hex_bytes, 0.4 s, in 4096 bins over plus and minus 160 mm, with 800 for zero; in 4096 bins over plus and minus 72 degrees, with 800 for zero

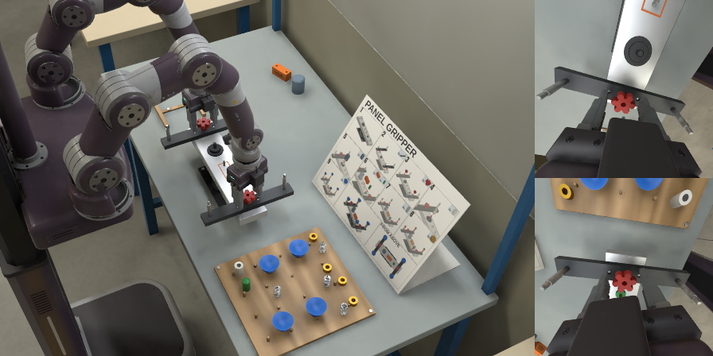R -47 1343 1142, 0 100 0, -72 0 -69, 55. L -177 1343 1413, -1 100 0, -85 -1 -53, 55. Base. Camera 1448, 0 74 67, 100 0 0

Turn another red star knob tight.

8028027F98038023046A48088017FC7FB80830A6AB800800800
